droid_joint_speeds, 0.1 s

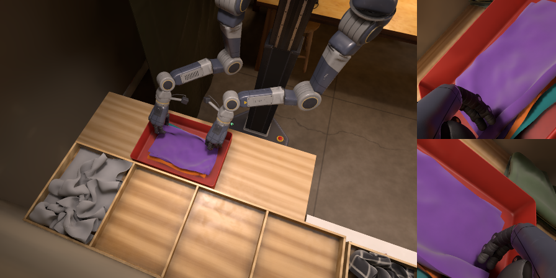R joints 19 3 26 86 21 -64 -44, 397 -410 52, -7 0 -100, 99 -10 -7, 26, tips 15 26 124, 24 67 125, 6 68 125, -10 40 66, -21 39 59. L joints -38 25 -32 63 -15 -66 59, 390 -166 51, -7 2 -100, -97 24 7, 26, tips 15 -26 125, 24 -67 125, 6 -68 125, -10 -40 66, -21 -39 60. Torso joints 711. Base. Camera 890 0 1092, -43 -17 -89, -34 94 -1

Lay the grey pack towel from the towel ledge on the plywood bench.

[0.06, 0.06, 0.05, -0.01, 0.01, -0.07, -0.09, 0.73, 0.000, 0.000, 0.000, 0.000, 0.000, 0.000, 0.000, 0.000, 0.000, 0.000, 0.000, 0.000, 0.000, 0.000, 0.000, 0.08, -0.11, 0.00, 0.17, -0.03, -0.05, -0.07, 0.73, 0.000, 0.000, 0.000, 0.000, 0.000, 0.000, 0.000, 0.000, 0.000, 0.000, 0.000, 0.000, 0.000, 0.000, 0.000, 0.000, 0.000, 0.000, 0.00]
